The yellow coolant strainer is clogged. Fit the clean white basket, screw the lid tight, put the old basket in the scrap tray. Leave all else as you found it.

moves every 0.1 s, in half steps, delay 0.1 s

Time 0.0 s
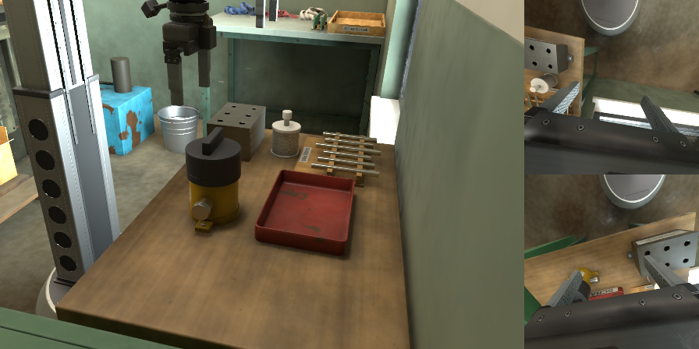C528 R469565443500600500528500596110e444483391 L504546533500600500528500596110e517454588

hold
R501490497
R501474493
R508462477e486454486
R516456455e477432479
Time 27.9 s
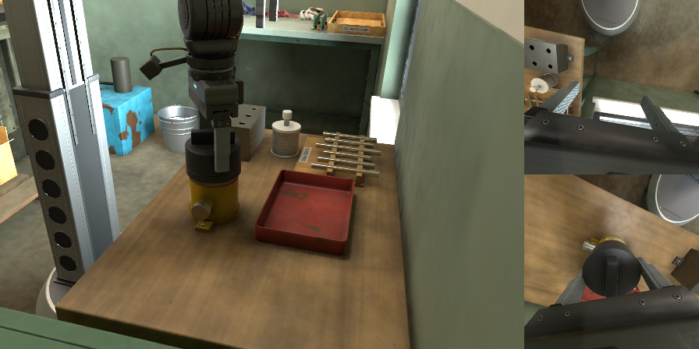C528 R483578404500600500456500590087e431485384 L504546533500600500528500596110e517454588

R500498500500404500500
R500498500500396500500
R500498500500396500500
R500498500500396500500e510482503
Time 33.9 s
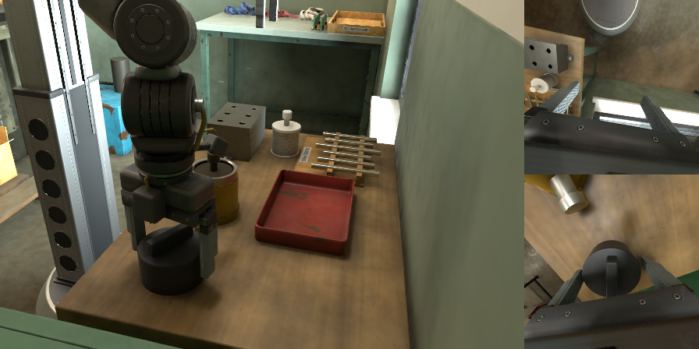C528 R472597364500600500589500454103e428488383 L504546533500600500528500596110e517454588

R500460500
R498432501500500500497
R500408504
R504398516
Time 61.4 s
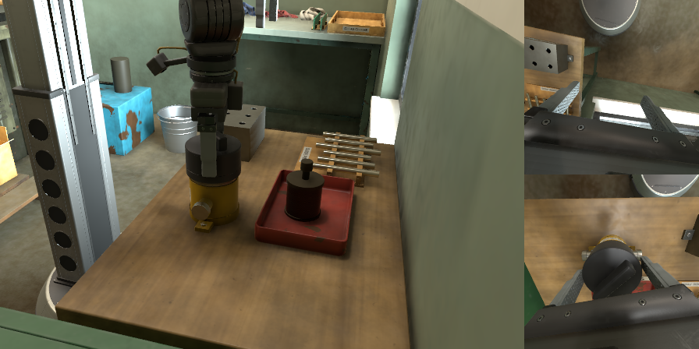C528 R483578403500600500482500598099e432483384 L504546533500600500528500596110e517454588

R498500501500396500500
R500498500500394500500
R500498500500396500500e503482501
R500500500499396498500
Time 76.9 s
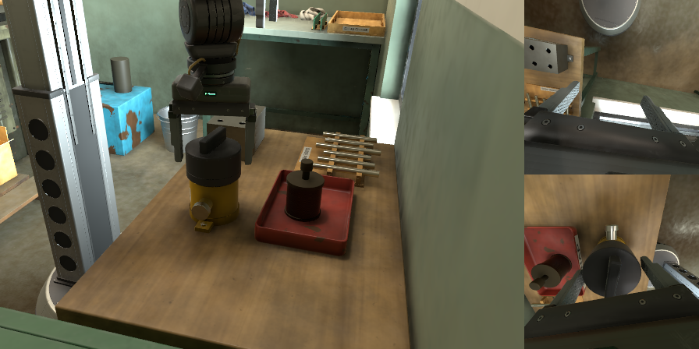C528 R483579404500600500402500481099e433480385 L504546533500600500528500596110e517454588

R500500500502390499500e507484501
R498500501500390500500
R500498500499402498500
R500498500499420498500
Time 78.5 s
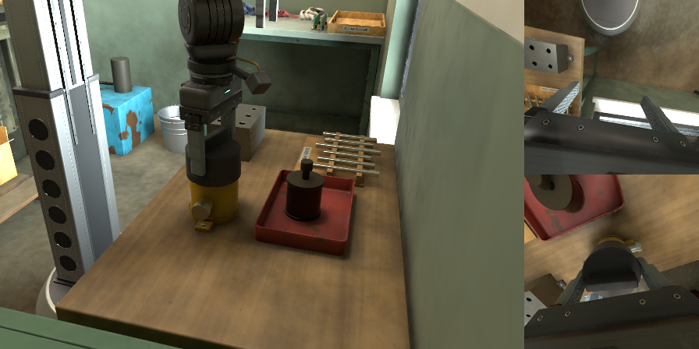C528 R483579404500600500449500414087e434478385 L504546533500600500528500596110e517454588

R500500500500600500500
R500500500500604500500
R500500500500604500500
R500500500500604500500
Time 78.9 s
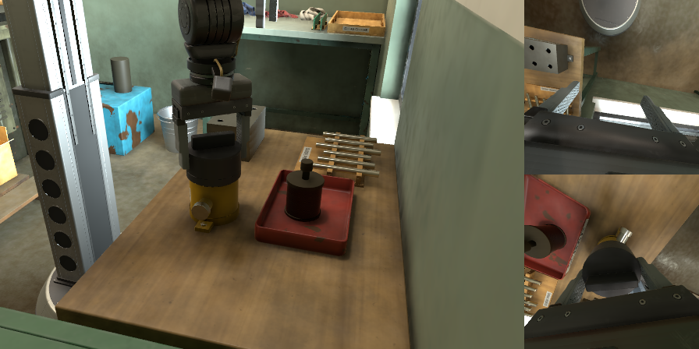C528 R483579404500600500404500472087e433480385 L504546533500600500528500596110e517454588

R500500500500604500500
R500500500500606500500e493510499
R500500500500606500500
R500500500500602500500
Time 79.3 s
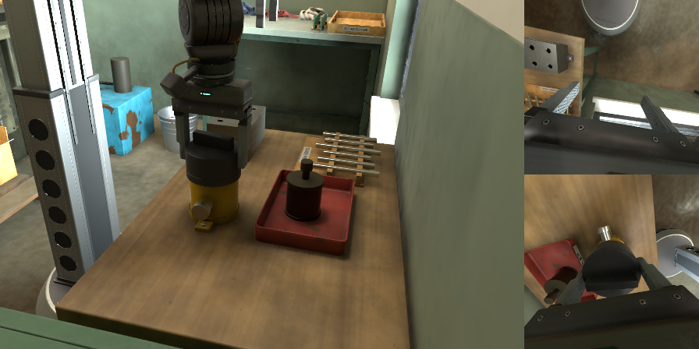C528 R483579404500600500411500546087e432483384 L504546533500600500528500596110e517454588

R500500500500604500500
R502500499500604500500e497506499
R502500499500592500500
R502500499500574500500
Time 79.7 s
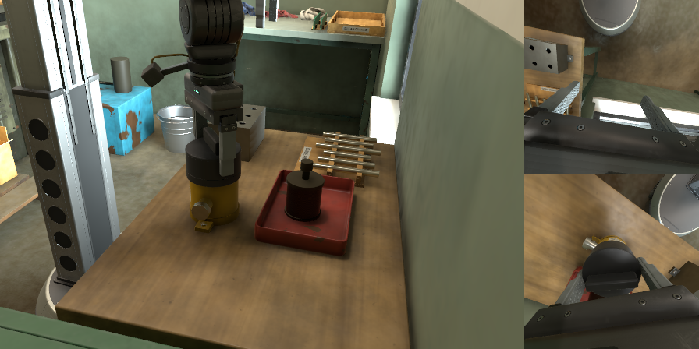C528 R483579404500600499465500594087e432486384 L504546533500600500528500596110e517454588

R502500499500556500500
R502500499500544500500
R502498499500534500500
R502498499500524500500
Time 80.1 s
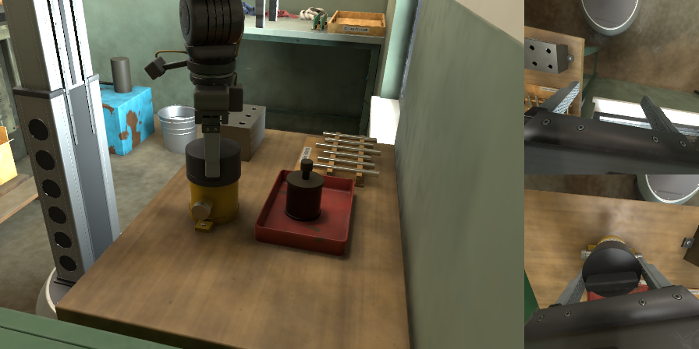C528 R483579404500600499498501600087e431487384 L504546533500600500528500596110e517454588

R502498499500518500500
R502498499500516500500
R502500499500514500500
R502498499500510500500
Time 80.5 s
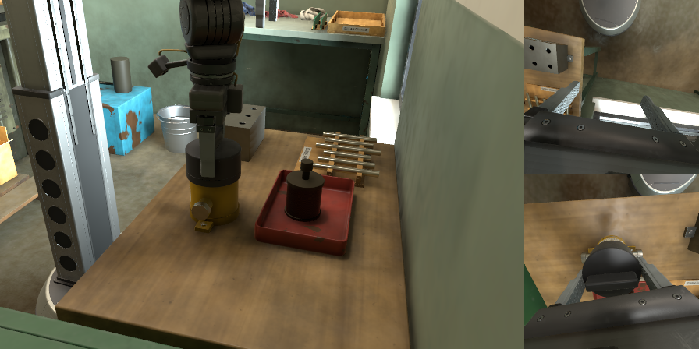C528 R483579404500600499508501600087e431488384 L504546533500600500528500596110e517454588

R502498499500506500500
R502498499500506500500
R502498499500506500500
R502498499500506500500
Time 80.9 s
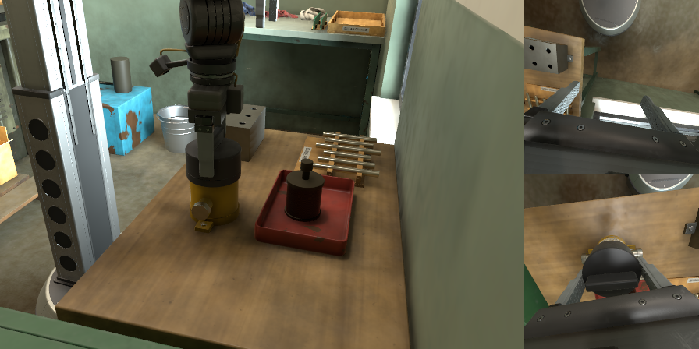C528 R483579404500600499512501599087e431488384 L504546533500600500528500596110e517454588

R502498499500508500500
hold
R502498499500506500500
R502498499500506500500
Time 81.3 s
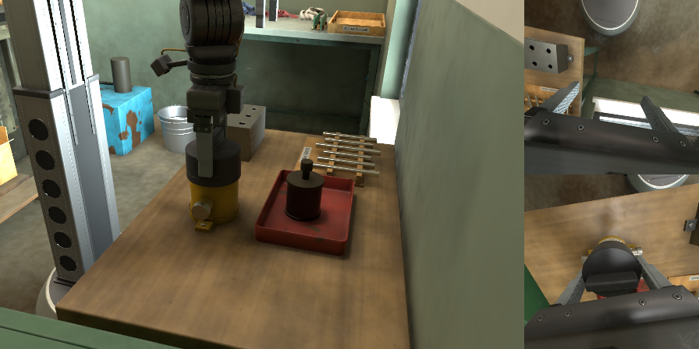C528 R483579404500600500514501599087e431488384 L504546533500600500528500596110e517454588

R502498499500508500500
R500500500500500500500
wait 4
R500500500500500500516
hold
hold
hold
R500498500
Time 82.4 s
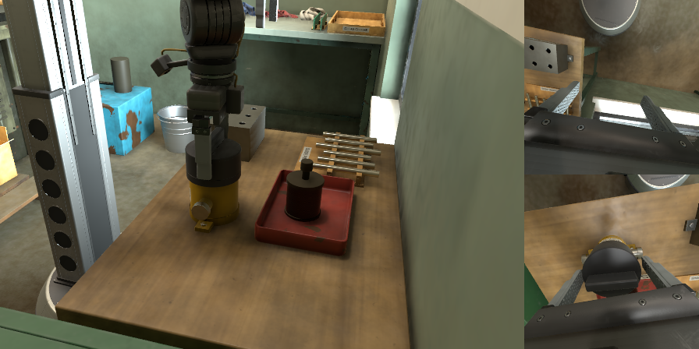C528 R483580404500600499514501599103e431488384 L504546533500600500528500596110e517454588

R500484500e501482497
R501466502500500500504e503466497
R499440503e502442495
R498418501e498422494
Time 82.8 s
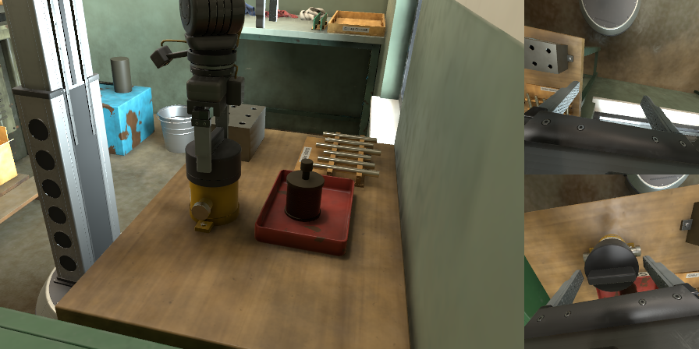C528 R483573404500600500514501599107e431481384 L504546533500600500528500596110e517454588

R500410500e497412497 Le500498500
R500410500502500499503e496412501
R498430501e494436502
R500452500e497458503
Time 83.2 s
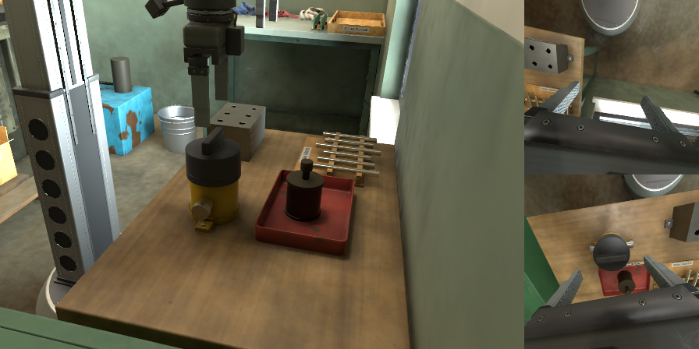C528 R483555404501600500514500599110e430464383 L504546533500600500528500596110e517454588

R500476500e499476503
hold
hold
hold
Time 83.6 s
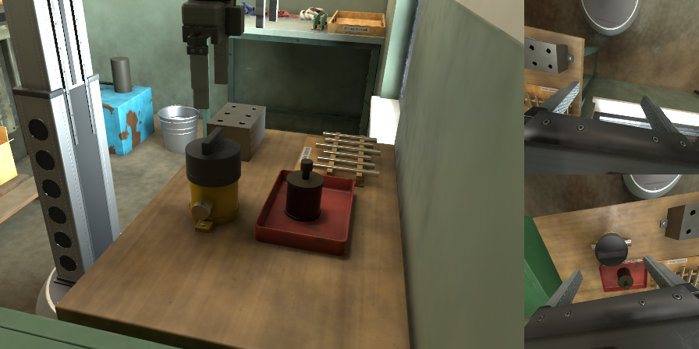C528 R483552404500600500514500599110e430461383 L504546533500600500528500596110e517454588

hold
hold
hold
hold
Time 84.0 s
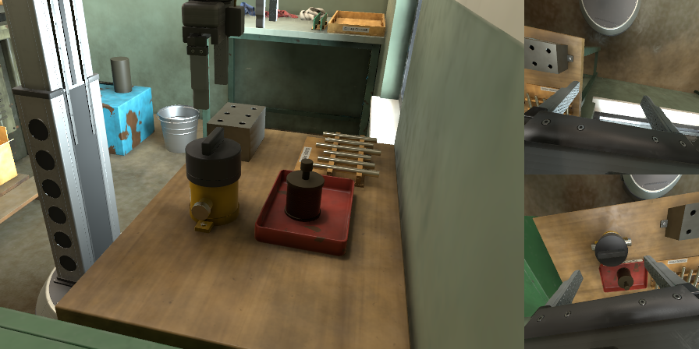C528 R483552404500600500514500599110e430461383 L504546533500600500528500596110e517454588

hold
hold
hold
hold
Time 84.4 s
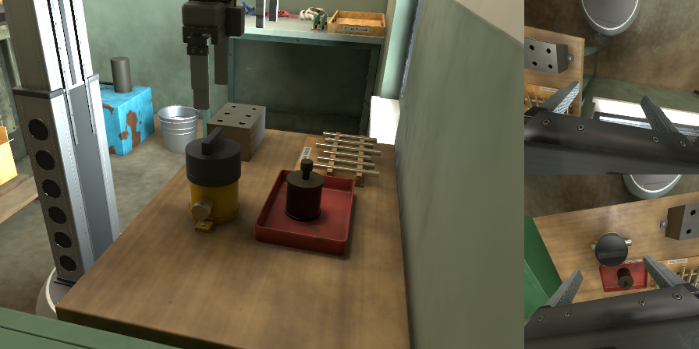C528 R483552404500600500514500599110e430461383 L504546533500600500528500596110e517454588

done
